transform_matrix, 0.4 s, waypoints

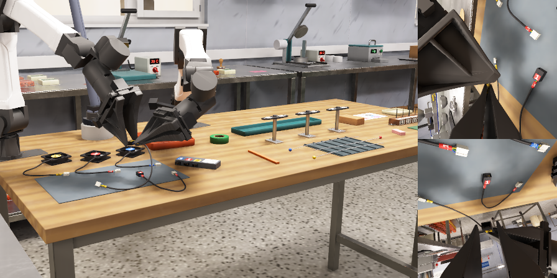R 420 -133 90, 70 17 -70, -14 99 10, 26. L 447 -124 90, -5 -86 -50, 9 49 -86, 3. Camera 1400 -715 369, -74 63 -24, 64 77 1
right matrix: -0.703 -0.136 0.698 0.420 -0.022 0.985 0.170 -0.133 -0.711 0.104 -0.696 0.090; gripper: 0.026
left matrix: -0.995 0.088 -0.052 0.447 0.089 0.495 -0.864 -0.124 -0.050 -0.864 -0.500 0.090; gripper: 0.003

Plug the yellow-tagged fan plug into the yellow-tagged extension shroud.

right matrix: -0.735 -0.036 0.677 0.393 0.100 0.982 0.161 -0.143 -0.671 0.186 -0.718 0.109
left matrix: -0.995 0.088 -0.054 0.447 0.091 0.502 -0.860 -0.123 -0.049 -0.861 -0.507 0.090; gripper: 0.000
